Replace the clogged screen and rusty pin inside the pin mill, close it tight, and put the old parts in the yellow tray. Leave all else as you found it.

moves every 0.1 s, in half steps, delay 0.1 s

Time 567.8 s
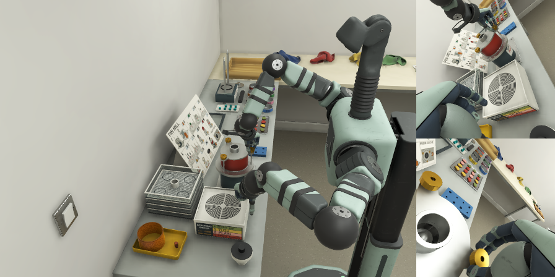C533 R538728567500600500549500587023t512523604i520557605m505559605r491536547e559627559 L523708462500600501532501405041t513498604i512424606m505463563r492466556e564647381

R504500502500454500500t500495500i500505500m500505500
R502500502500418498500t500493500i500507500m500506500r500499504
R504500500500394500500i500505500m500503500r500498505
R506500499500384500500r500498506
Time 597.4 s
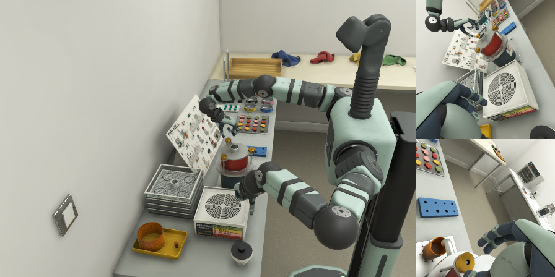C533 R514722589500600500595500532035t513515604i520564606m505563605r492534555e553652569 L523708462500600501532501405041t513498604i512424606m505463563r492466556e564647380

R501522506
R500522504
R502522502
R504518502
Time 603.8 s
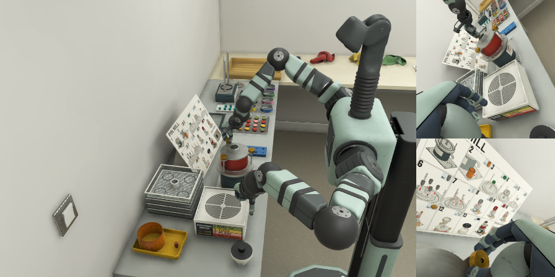C533 R513728589499600501452499588021t512521604i520553606m505557606r491537547e567631584 L523708462500600501532501405041t513498604i512424606m505463563r492466556e564647380

R504498502498498498500t500499500i499501500m500502500
R504488502498490498500t500496500i499505500m500505500r500500501
R504476502500480500500t500492500i499511499m500507500r500499504
R504466502500464502500t501495501i500511499m500505500r500497505
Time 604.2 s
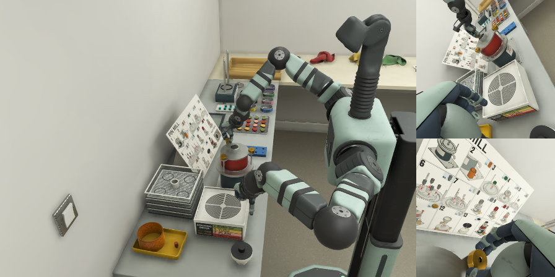C533 R514726589500600500446500584030t512518604i519559606m505562606r492536548e570629586 L523708462500600501532501405041t513498604i512424606m505463563r492466556e564647380

R510464495498448500500i500505499m500501499r500498506
R537474470498440500500t501500500i501500500
R567490445500438500500m500499500r500500503
R582500432500440500500
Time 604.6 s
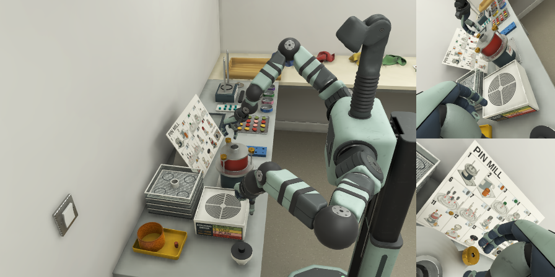C533 R521721584500600500417500556036t512515604i520564605m505563605r492534554e582623595 L523707462500600501532501405041t513498604i512424606m505463563r492466556e564647380

R581502430500440500500e561508550
R572502439498440500500e564522556
R559502450498442500500e564530554
R543502466500454500500
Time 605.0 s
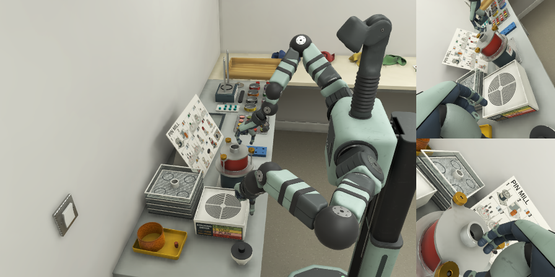C533 R537721570499600500401499513036t513515604i520563605m505563605r492534555e596626605 L523707462500600501532501405041t513498604i512424606m505463563r492466556e564647381

R530502477500468500500
R515500486500484500500
hold
hold
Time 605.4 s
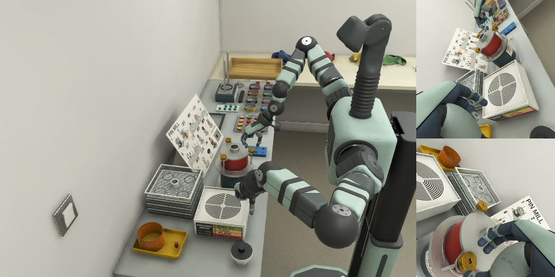C533 R539721567499600500400499503036t513515604i520563605m505563605r492534555e600629609 L523707462500600501532501405041t513498604i512424606m505463563r492466556e564647381

hold
hold
hold
R504506500
R504516500
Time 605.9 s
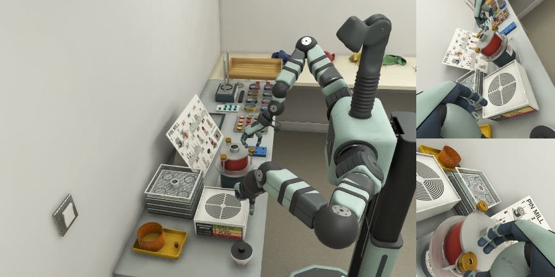C533 R539722567499600500400499503036t513515604i520563605m505563605r492534555e600629609 L524707462500600501532501405041t513498604i512424606m505463563r492466556e564647381

R502522500
R500520500
R502520500
R504518500
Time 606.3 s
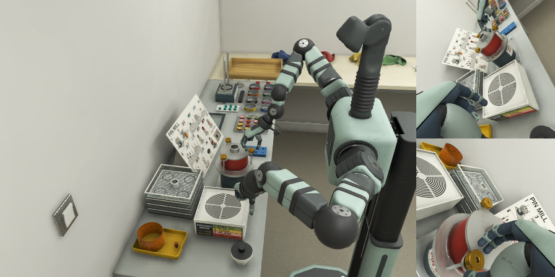C533 R539726567500600500400500503036t513515604i520563605m505563605r492534555e597632609 L523708462500600501532501405041t513498604i512424606m505463563r492466556e564647381

R504510500
hold
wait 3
R500498500
hold
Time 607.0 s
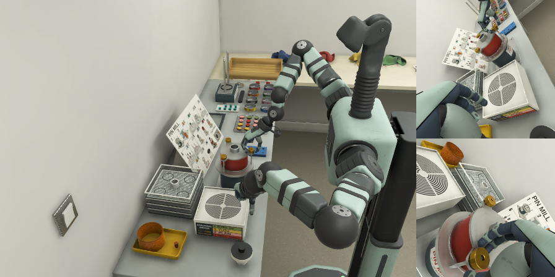C533 R539728567499600500400499503036t513515604i520563605m505563605r492534555e597633609 L523707462500600501532501405041t513498604i512424606m505463563r492466556e564647381

hold
hold
R502500500t500503500i500497500m500496500
Rt500504500i500495500m500495500
Rt500504500m500495500
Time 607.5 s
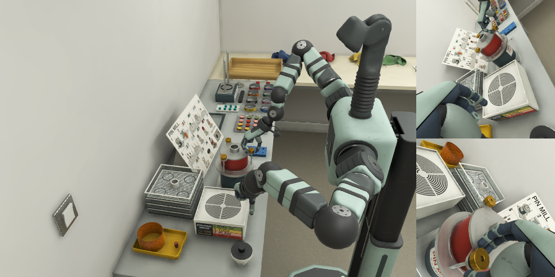C533 R539728567500600500400500503031t513517604i520561605m505560605r492534555e596633609 L523707462500600501532501405041t513498604i512424606m505463563r492466556e564647381

R502498500500502500500t500504500i500495500m500495500
Rt500504500i500495500m500497500
R502498500500502500500i500495500m500500499
R502498500500502500500t500504500i500497500m500500499
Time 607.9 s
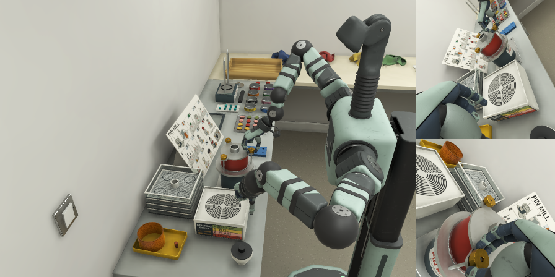C533 R539728567500600500400500504023t513521604i520556605m505558606r492534555e596633609 L523708462500600501532501405041t513498604i512424606m505463563r492466556e564647381

R502498500500506500500t500505499i499498499m500495498
R502500500500514500500t501514496i498493498m500490497r500500498
R502500500500524500500t502519494i498490497m500489497
R502498500500532500500r500500498
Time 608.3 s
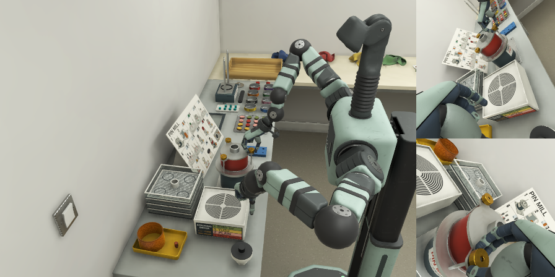C533 R539728567500600500401500517020t512523604i520555605m506556605r492534553e591630605 L523707462500600501532501405041t513498604i512424606m505463563r492466556e564647381

R502498500500538500500i499490497m499490497r500500498
R500498502500540500500t504521493i498489497m499488496r500500498
R500498502500540500500t505524491i498488496m499487495r500500498
R500498502500540500500t505527489i498487495m499487494r500500498
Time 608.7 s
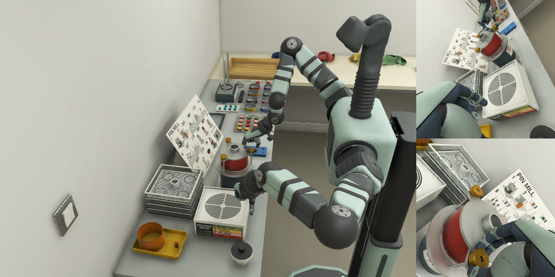C533 R539728567500600500410500543019t511523604i520554605m505555605r492534551e579623592 L523708462500600501532501405041t513498604i512424606m505463563r492466556e564647381

R500498502500538500500r500500498e453488434
R500496502500530500500m500488495r500500498
R500496502500520502500r500501498
R500496502500514502500
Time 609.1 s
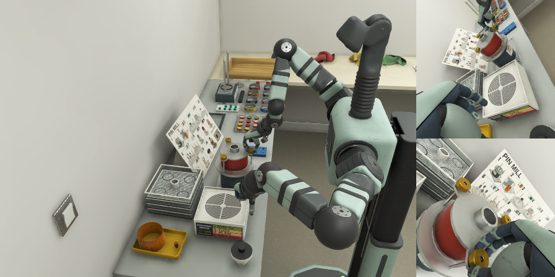C533 R539728567500600500419500559019t510523604i521553605m505555605r492535548e572621581 L523708462500600501532501405041t513498604i512424606m505463563r492466556e564647381

R500496502500514502500
R500496502500514500500t507527489r500501499
R500496502500514500500
R500496502500516502500
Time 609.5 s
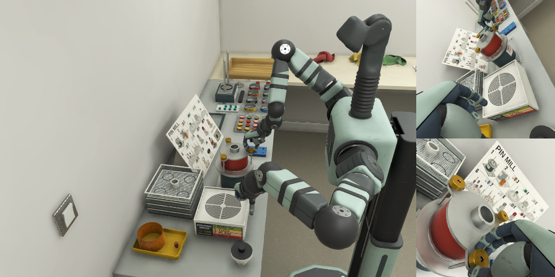C533 R539728567500600500424500565019t510523604i521553605m505555605r492536547e569621577 L523707462500600501532501405041t513498604i512424606m505463563r492466556e564647381

R500496502500518502500
R498496502500518500500t508527489
R498496502500518500500
R498496502500520502500
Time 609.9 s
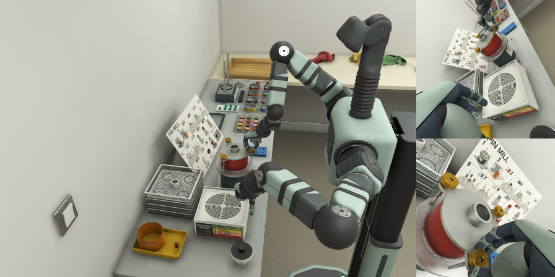C533 R539728567500600500433500574019t510523604i521553605m505555605r492536547e567621572 L523707462500600501532501405041t513498604i512424606m505463563r492466556e564647381

R498496502500520502500
R498496502500520500500
R498496502500520500500t509527489
R498496504500520502500
